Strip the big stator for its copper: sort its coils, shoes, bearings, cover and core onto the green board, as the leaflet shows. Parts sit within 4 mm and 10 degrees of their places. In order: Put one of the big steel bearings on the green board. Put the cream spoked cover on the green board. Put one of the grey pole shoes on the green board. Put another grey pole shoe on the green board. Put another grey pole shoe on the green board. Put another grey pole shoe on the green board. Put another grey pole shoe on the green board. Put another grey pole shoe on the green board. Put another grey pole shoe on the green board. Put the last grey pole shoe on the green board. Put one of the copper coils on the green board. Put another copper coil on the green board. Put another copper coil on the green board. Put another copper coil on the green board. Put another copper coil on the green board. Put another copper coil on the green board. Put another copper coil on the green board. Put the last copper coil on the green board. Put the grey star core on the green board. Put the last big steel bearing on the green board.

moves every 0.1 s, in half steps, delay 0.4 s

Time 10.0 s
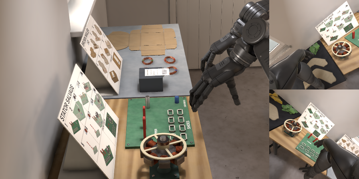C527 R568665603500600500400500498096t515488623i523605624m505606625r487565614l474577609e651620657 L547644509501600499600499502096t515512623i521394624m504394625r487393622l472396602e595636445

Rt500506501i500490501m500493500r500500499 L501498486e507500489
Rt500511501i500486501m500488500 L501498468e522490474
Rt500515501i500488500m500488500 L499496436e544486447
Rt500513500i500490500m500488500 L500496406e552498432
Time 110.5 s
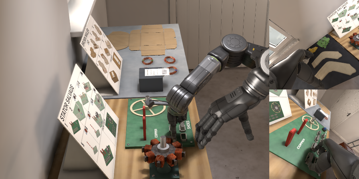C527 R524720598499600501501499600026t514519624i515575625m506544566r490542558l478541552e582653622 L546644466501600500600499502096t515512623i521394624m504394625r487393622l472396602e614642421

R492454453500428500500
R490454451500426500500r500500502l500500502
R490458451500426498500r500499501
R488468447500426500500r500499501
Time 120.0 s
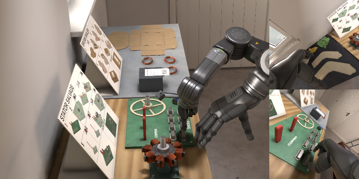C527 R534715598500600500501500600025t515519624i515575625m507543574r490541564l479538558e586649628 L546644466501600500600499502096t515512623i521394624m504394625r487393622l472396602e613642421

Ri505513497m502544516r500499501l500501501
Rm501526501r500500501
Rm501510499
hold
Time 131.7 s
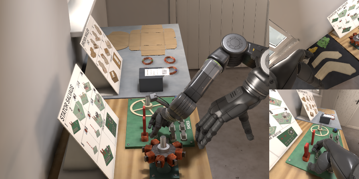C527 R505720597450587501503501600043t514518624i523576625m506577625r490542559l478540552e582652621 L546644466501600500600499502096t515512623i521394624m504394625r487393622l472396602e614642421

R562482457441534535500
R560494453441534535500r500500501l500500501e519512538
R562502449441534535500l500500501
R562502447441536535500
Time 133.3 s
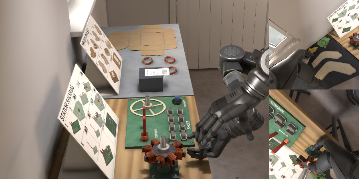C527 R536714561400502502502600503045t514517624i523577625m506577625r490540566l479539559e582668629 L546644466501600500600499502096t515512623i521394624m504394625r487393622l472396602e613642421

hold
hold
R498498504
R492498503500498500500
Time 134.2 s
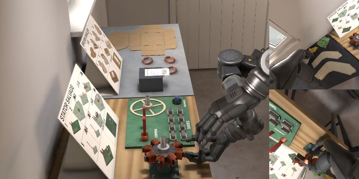C527 R534714558400500503500600500045t514517624i523577625m506577625r490540566l479539559e581670626 L546644466501600500600499502096t515512623i521394624m504394625r487393622l472396602e613642421

R484498503t501502500i500497500m500498500
R494498502t500506499i500498499m500498499r500500499
Rt501513498i500495499m500495499r500500497l500501498
Rt501520495i499491498m499490497l501500497
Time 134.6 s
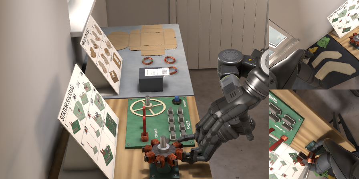C527 R527714558400500502500600500042t515518624i523575625m506575625r490540566l479539559e581670627 L546644466501600500600499502096t515512623i521394624m504394625r487393622l472396602e613642421

Rr500500497l501500497
Rt501519495i499491498m500491497r500500497l501501498
R500500506500492500500r500500497l500500498e507494513
R497500512500482500500m500492498r500500497l500500498e517492533
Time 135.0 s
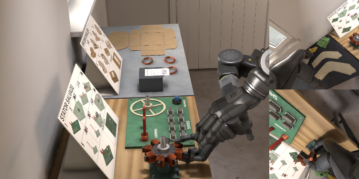C527 R525714558400500502500600500031t515524624i523570625m506570625r490540564l479539558e581670627 L546644466501600500600499502096t515512623i521394624m504394625r487393622l472396602e613642421

R492500521500468500500r500500497l500500498e533490563
R488500529500456500500e546492580
R481500533500448500500t502519495r500501498l500501498e557490589
R479500530500444500500e560488581
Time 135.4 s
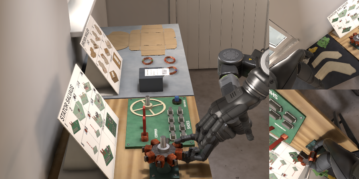C527 R525714559400500499500600500030t515525624i523569625m506569624r490540561l479539555e581670628 L546644466501600500600499502096t515512623i521394624m504394625r487393622l472396602e613642421

R478500528500444500500e555482567
R476500526500444500500r499501499l500501499e546472550
R476500522500446500500e530458524
R476500518500452498500e516446505
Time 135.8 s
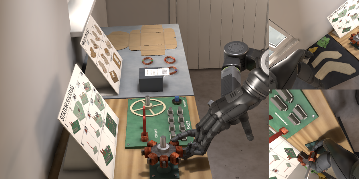C527 R523714562404500471500600500030t515524624i523569625m506569625r490541558l479540552e589668641 L546644466501600500600499502096t515512623i521394624m504394625r487393622l472396602e613642421

R482498519500466500500r500501499l500501499e508448497
R492498521e508470501
R502498528e515492513
R511498537e522502522
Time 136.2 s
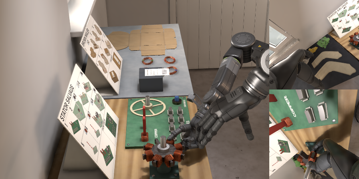C527 R519714565421500439500600500030t515524624i523569625m506569625r490541557l478541551e598663651 L546644466501600500600499502096t515512623i521394624m504394625r487393622l472396602e613642421

R513498543e528510528
R512498545e530512528
R511498537e526512524
R508496525e519506516
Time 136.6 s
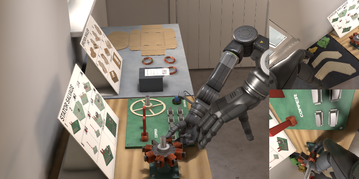C527 R518714568428500431500600500030t515524624i523569625m506569625r490542556l478542551e600657652 L546644466501600500600499502096t515512623i521394624m504394625r487393622l472396602e613642421

R503490518510498501500e509500507
R494484522522496498500e502494500
R484472525541494495500e495480492
R476462522555492490500e476464472
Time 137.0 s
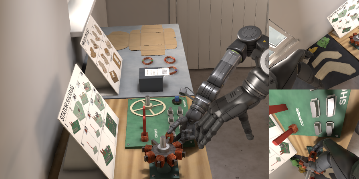C527 R520714576428500431501600500030t515525624i523569625m506569625r490542556l478542551e606659658 L546644466501600500600499502096t515512623i521394624m504394625r487393622l472396602e613643421

R470454520567492489500e464442451
R468454518573492490500e453430432
R465450517573492490500e450428420
R465456517573492490500e453432412
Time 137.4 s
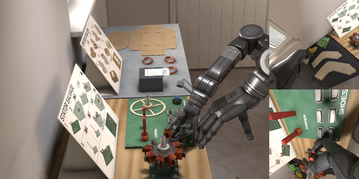C527 R518712581430514430502598518030t515525624i523569625m506569625r490542556l478542551e607658658 L546644466501600500600499502096t515512623i521394624m504394625r487393622l472396602e613642421

R463456517575490490500
R465458517575490490500
R464464521575492490500e453478406
R466474525575492490500e453496410
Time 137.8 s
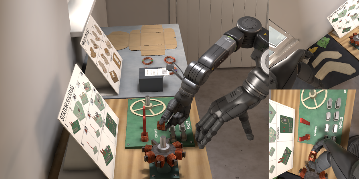C527 R512705585436550441507580560030t515525624i523570625m506569625r490542556l478542551e600646648 L546644466501600500600499502096t515512623i521394624m504394625r487393622l472396602e614642421

R466490529571492490500e456514422
R465496533563492493500e461522435
R471504536548494496500e467530455
R477506532532498497500e480528476
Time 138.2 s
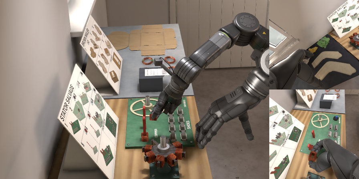C527 R505699589444577468506542591030t515525624i523569625m506569625r490542556l478542551e592636630 L546644466501600500600499502096t515512623i521394624m504394625r487393622l472396602e614642421

R484500523516500499500e487522491
R495498512506500500500e494512498
R502500504e498506498
hold
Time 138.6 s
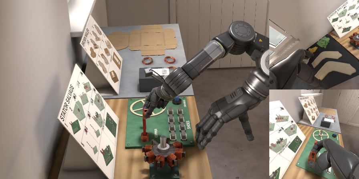C527 R499700596450587497502505600030t515525624i523569625m506569625r490542556l478542551e585640619 L546644466501600500600499502096t515512623i521394624m504394625r487393622l472396602e613643421

hold
hold
hold
R502502500
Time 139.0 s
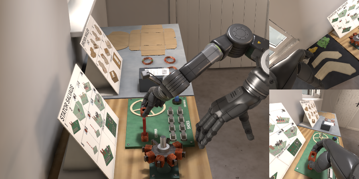C527 R498700599450587501502500600030t515525624i523569625m506569625r490542556l478542551e584642618 L546644466501600500600499502096t515512623i521394624m504394625r487393622l472396602e614642421

R500506500500500498500
R500512500
R500516500500500498500
R502522500
R502530500
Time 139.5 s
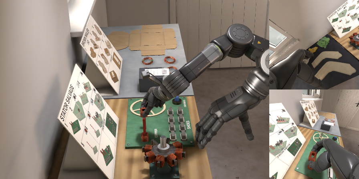C527 R498700598450587501502500600030t515525624i523569625m506569625r490542556l478542551e584642617 L546644466501600500600499502096t515512623i521394624m504394625r487393622l472396602e614642421

R502548502
R502566502
R502570502
R502562500t502514497i499494499m500494498r500501500
